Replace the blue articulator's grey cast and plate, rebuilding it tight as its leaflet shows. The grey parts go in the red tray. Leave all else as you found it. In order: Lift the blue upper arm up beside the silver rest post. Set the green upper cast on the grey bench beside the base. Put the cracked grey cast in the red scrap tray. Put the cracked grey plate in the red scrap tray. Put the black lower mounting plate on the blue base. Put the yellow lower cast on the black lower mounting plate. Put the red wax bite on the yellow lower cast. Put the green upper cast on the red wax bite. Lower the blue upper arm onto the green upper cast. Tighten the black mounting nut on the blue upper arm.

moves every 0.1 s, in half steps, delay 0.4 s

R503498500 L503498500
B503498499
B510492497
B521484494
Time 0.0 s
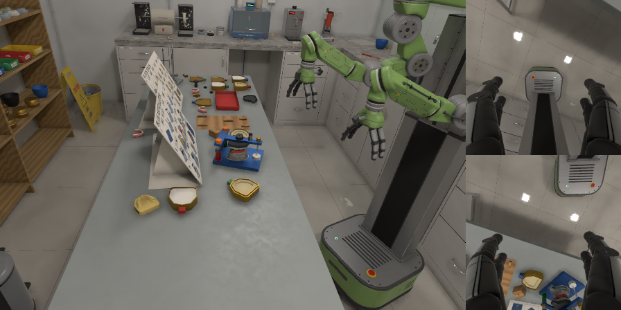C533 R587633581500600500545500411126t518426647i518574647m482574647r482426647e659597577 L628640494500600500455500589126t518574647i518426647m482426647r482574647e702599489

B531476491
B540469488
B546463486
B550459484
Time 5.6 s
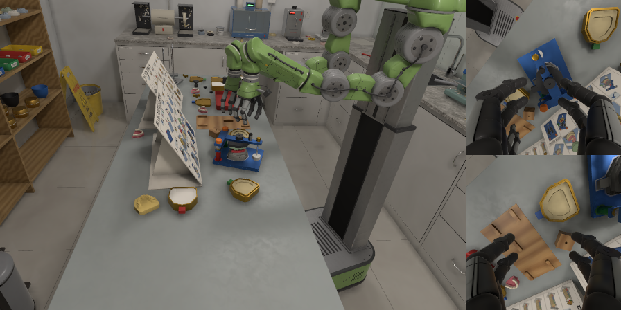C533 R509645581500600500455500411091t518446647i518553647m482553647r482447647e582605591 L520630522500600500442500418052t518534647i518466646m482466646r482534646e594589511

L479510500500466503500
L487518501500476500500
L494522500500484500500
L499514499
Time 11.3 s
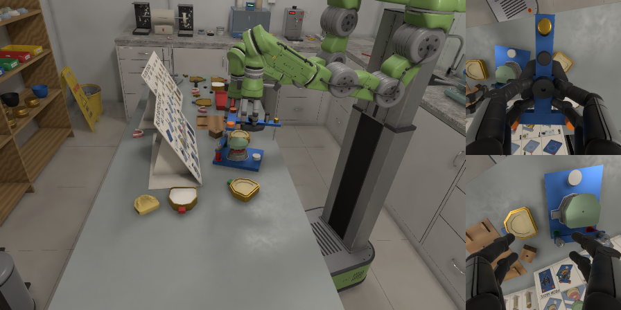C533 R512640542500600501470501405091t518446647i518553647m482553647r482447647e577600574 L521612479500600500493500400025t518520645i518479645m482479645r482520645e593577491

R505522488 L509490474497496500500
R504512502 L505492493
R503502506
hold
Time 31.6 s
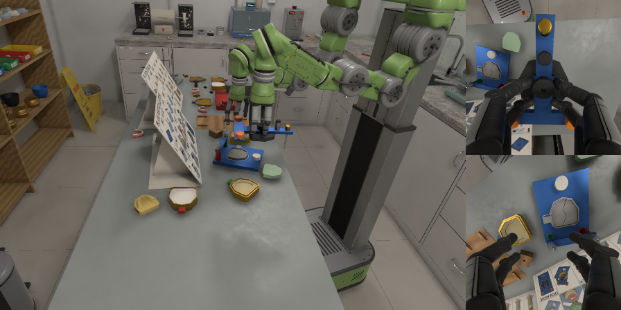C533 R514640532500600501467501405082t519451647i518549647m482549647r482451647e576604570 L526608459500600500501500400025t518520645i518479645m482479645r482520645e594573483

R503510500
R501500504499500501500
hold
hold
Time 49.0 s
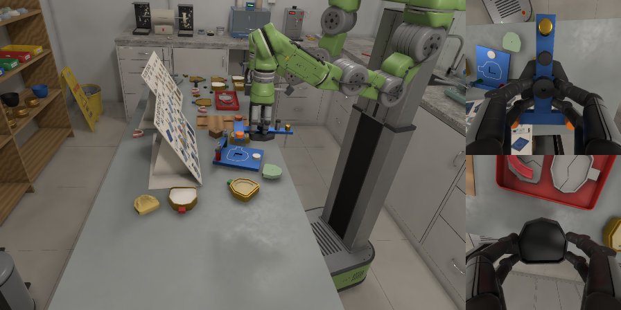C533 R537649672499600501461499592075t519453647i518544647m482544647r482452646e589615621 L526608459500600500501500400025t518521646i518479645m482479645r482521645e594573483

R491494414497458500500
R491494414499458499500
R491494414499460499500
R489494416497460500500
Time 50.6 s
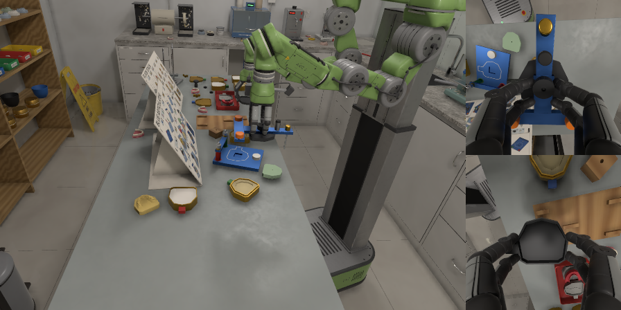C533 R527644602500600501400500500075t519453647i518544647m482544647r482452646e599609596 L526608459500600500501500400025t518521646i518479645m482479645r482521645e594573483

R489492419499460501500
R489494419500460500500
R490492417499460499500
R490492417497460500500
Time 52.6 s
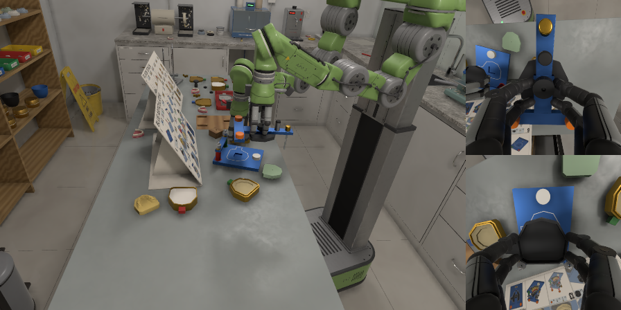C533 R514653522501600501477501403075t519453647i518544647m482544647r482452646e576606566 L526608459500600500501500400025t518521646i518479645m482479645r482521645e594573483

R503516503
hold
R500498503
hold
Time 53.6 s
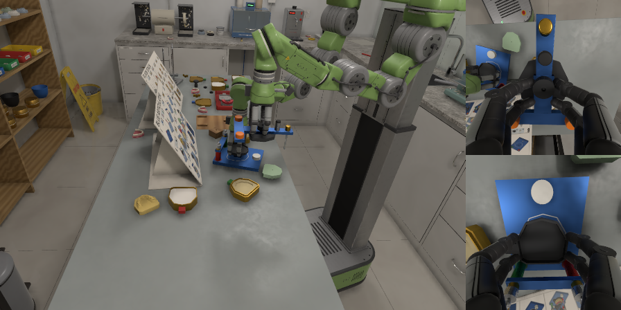C533 R514665523500600500476500403075t519453647i518544647m482544647r482452646e577611568 L526608459500600500501500400025t518521646i518479645m482479645r482521645e594573483

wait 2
R503506500499498499500
R503516497499496499500t499509500i501481498m501481498r501524498
R501520499
R500518500i501481498m501481498r501524498
R501514501i501481498m501481498r501524498
R503512503i501481498m501481498r501524498
R504506502i501481498m501481498r501524498
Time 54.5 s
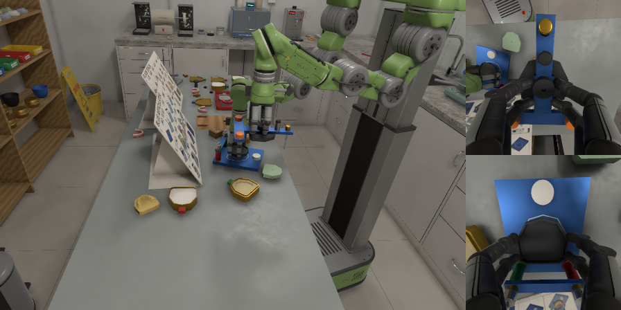C533 R514668522501600500478500402075t518453647i518544647m482544647r482452646e577611568 L526608459500600500501500400025t518521646i518479645m482479645r482521645e594573483

Ri501481498m501481498r501524498
Ri501481498m501481498r501523498
hold
hold
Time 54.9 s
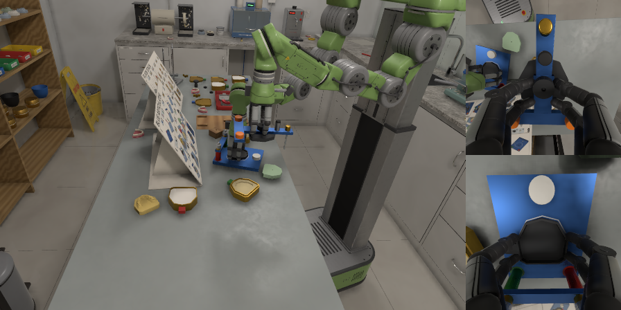C533 R514670522501600500478500402075t518452647i518544647m482544647r482452646e577612568 L526608459500600500501500400025t518521646i518479645m482479645r482521645e594573483

R501500501t500505500i501490499m501490499r501512499
Rt500501500i500500501m500500501r500501500
Rt500499500i500501500m500501500r500499500
R503498503t500499500i500502500m500502500r500499500
Rt500498500i500502500m500502500r500498500
Rt500497500i500502500m500503500r500497500
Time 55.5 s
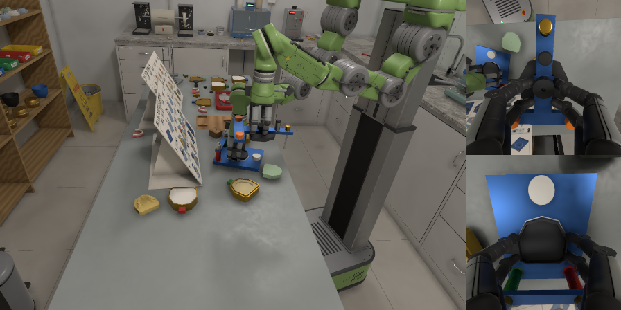C533 R514671522500600499478500402076t518452647i518544647m482545647r482451646e577612568 L526608459500600500501500400025t518521646i518479645m482479645r482521645e594573483

Rt500495500i500508500m500508500r500494500
Rt500497500i500509500m500509500r500496501
R501490501i500506499m500508499r500498500
R501476501m500502500
R501448501m500499500r500501500
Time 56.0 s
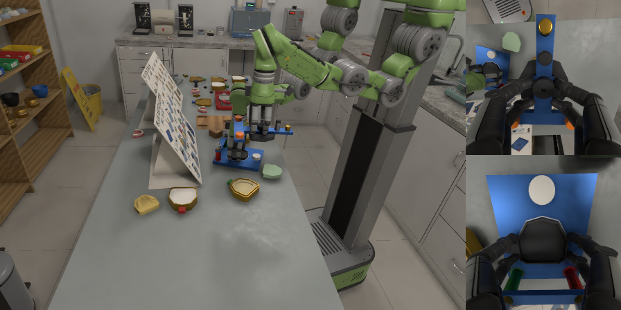C533 R514670522500600499478500402082t518449647i518547647m482548647r482449646e577612568 L526608459500600500501500400025t518521646i518479645m482479645r482521645e594573483

R503422500r500501500
R501398501
R503388503i500499501
R500392518501490499500
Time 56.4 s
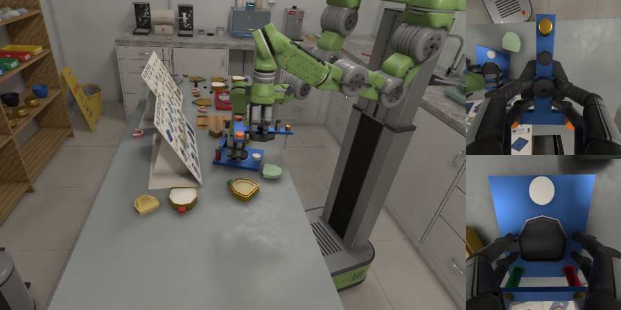C533 R514666522500600500478500402091t518447647i518554646m482555647r482446647e577611568 L526608459500600500501500400025t518521646i518479645m482479645r482521645e594573483

R498406540501476499500
R495426561501466499500
R496444571501462499500
R496458573501460499500
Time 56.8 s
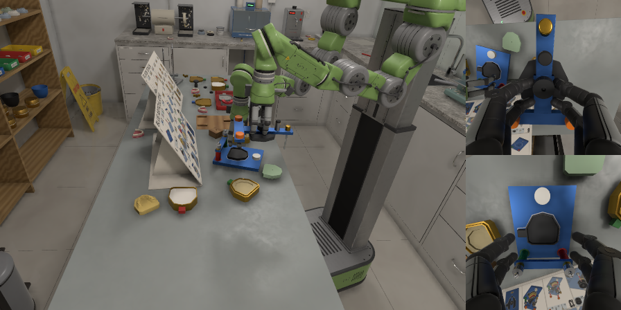C533 R514647523500600499478499402091t518447647i518554647m482554647r482446647e576603567 L526608459500600500501500400025t518521646i518479645m482479645r482521645e594573483

R497468572501460499500
R495472572501460499500
R496476571501460499500
R496478571500460500500
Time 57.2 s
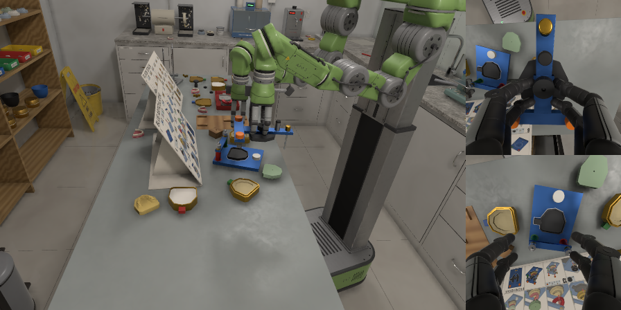C533 R513633535500600499502499400091t518447647i518553647m482554647r482446647e577595573 L526608459500600500501500400025t518521646i518479645m482479645r482521645e594573483

R497482572501460501500
R496482573503462500500
R496482571503462500500
R496482571501460499500
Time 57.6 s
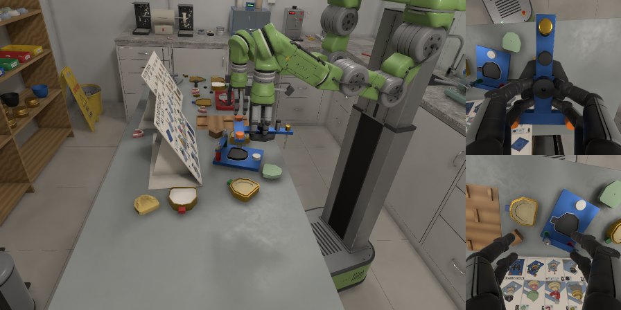C533 R512628549500600499531499405091t518447647i518553647m482554647r482446647e579590580 L526608459500600500501500400025t518521646i518479645m482479645r482521645e594573483

R496482571500460500500
R496482571501462501500e499490523 Lm500535483
R498482569501462501500e497496521
R498484566503462500500e493496519
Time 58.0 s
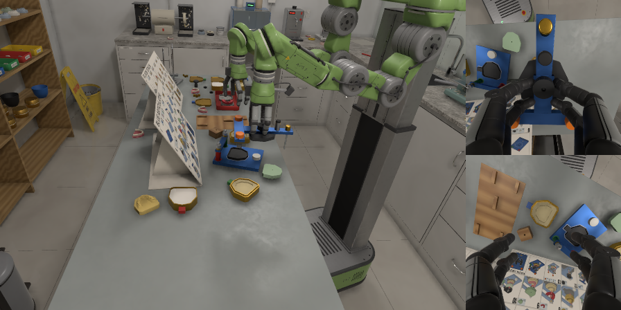C533 R511624564500600500556500417091t518447647i518553647m482554647r482446647e581586586 L526608459500600500501500400025t518521646i518479645m482479645r482521645e594573483

R496484565503464500500e492494518
R498486552501470499500e491496514
R499490538500478500500e491496511
R500494521500488500500e494498505
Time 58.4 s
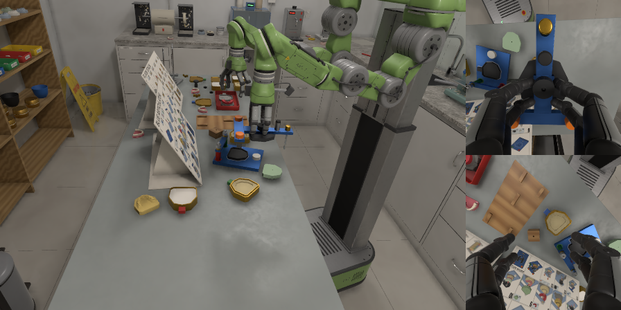C533 R509621578500600499577500436091t518447647i518553647m482554647r482446647e582584590 L526608459500600500501500400025t518521646i518479645m482479645r482521645e594573483

Re496500501
hold
hold
hold
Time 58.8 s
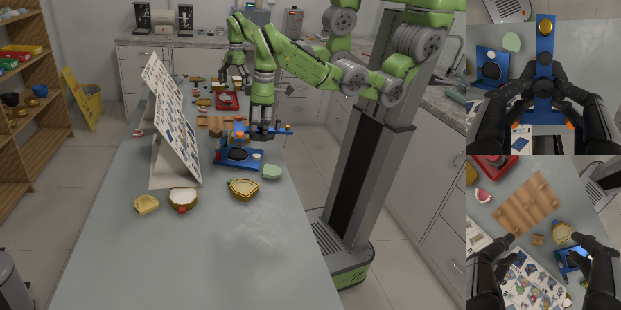C533 R508619588500600500588500452091t518447647i518553647m482554647r482446647e581583593 L526608459500600500501500400025t518521646i518479645m482479645r482521645e594573483

hold
hold
B502501502
B503502503
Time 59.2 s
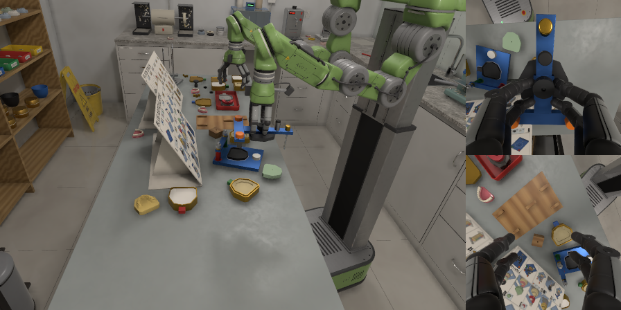C533 R508619588500600500588500453091t518447647i518553647m482554647r482446647e581583593 L526608459500600500501500400025t518521646i518479645m482479645r482521645e594573483

B505503505
B505503506
B507504508
B508504508
B509505509
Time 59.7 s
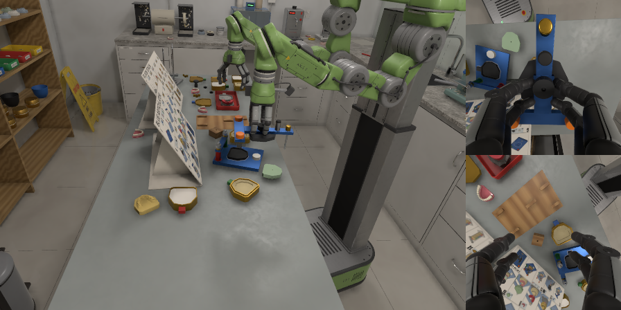C533 R507619585500600500588500453091t518447647i518553647m482554647r482446647e580583591 L526608457500600500502500400025t518521646i518479645m482479645r482521645e594573482

B509505510
B509506511
B509506510
B509506510
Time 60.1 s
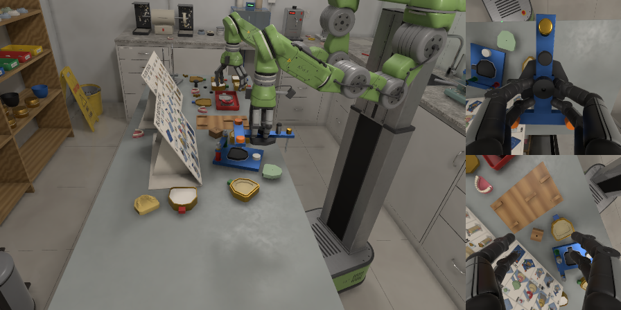C533 R504619579500600500590500456091t518447647i518553647m482554647r482446647e577583587 L526608451500600500504500400025t518521646i518479645m482479645r482521645e593573478

B508505509
B507504509
B507504508
B506503506
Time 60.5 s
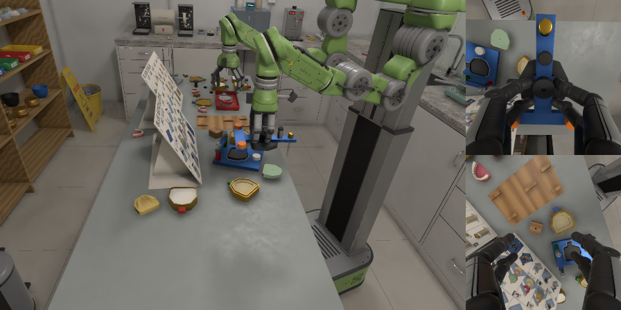C533 R501619572500600500591500458091t518447647i518553647m482554647r482446647e573583581 L526608444500600500507500400025t518521646i518479645m482479645r482521645e593573472

B504503504
B503502503
hold
B501500501
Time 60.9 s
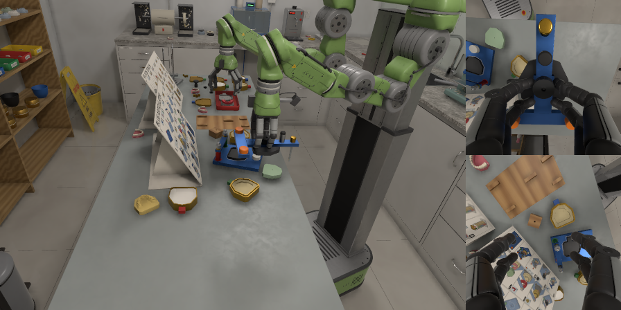C533 R499619566500600500592500460091t518447647i518553647m482554647r482446647e571583577 L527608439500600500509500400025t518521646i518479645m482479645r482521645e593573469

B501501502
B503502504
B504503505
B506503506
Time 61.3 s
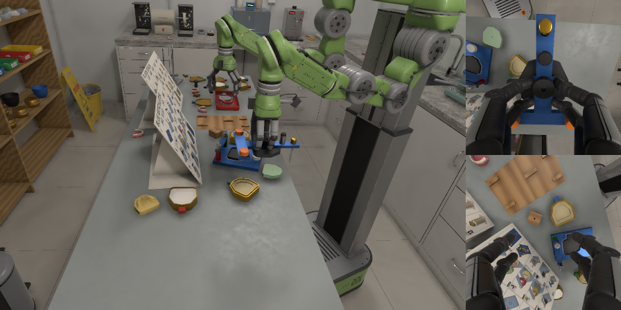C533 R498619564500600500592500460091t518447647i518553647m482554647r482446647e570583576 L527608437500600500510500400025t518521646i518479645m482479645r482521645e593573467

B507504508
B508505509
B509505509
B509505510
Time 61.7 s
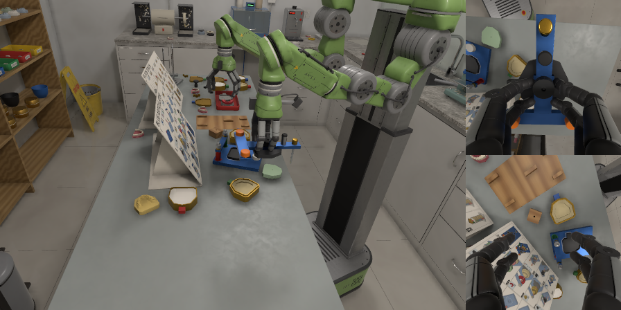C533 R497619561500600500592500462091t518447647i518553647m482554647r482446647e568583573 L527608435500600500511500401025t518521646i518479645m482479645r482521645e593573465

B509506510
B509506510
B509505510
B508505510
